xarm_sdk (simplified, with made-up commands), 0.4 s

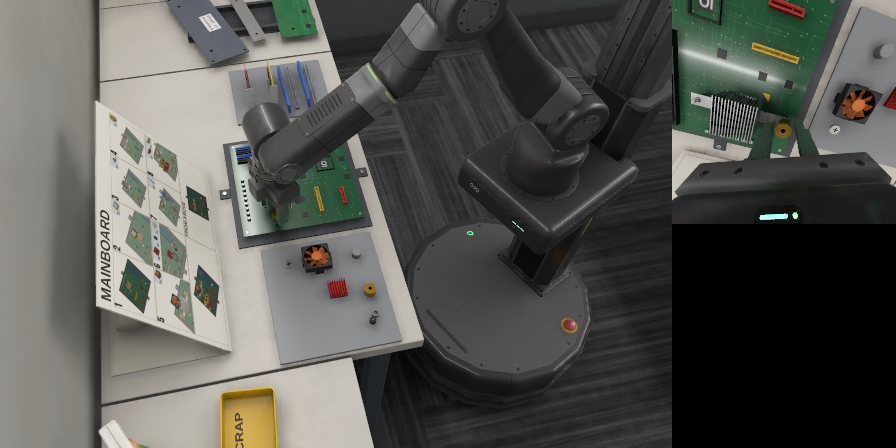R 586 -218 893, 0 0 -100, 6 100 0, 30. Base. Camera 948 420 1882, -36 -45 -82, -79 61 1
arm.set_servo_cartesian([585.9, -218.4, 893.4, -179.8, 0.1, 176.5])
arm.set_gripper_position(235)
base.move(0.0, 0.0, 0.0)

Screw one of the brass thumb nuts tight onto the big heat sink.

arm.set_servo_cartesian([585.6, -218.9, 894.2, -179.9, -0.1, 204.0])
base.move(-0.1, 0.1, 0.0)
